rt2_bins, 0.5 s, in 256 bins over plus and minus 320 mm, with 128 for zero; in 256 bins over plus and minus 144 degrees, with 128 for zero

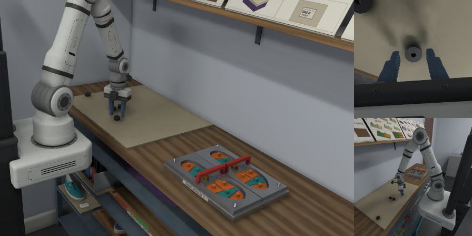R 395 118 42, 0 0 -100, 53 -85 0, 43. Base. Camera -442 -1271 763, 59 69 -41, 78 -62 9

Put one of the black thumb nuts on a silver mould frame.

0 128 128 123 128 128 129 156 128 128 128
